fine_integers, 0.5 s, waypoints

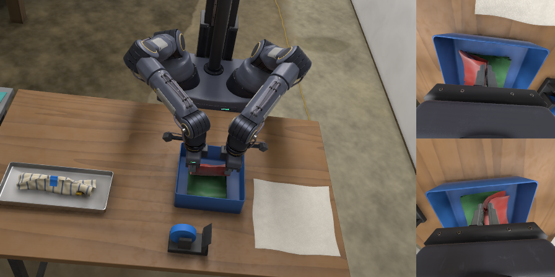R 579 -63 89, -9 5 -99, -100 -1 9, 12. L 579 58 90, -9 -5 -99, 100 0 -9, 4. Base. Camera 1533 -121 1248, -68 7 -73, -3 99 12
57913,-6261,8938,22031,-21967,-1568,1160,57893,5780,8973,-21934,-22022,1487,371,0,0,0

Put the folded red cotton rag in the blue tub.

59882,-6281,6321,21945,-21884,-1600,713,59708,5805,6336,-21931,-22016,1632,384,-3,23,0
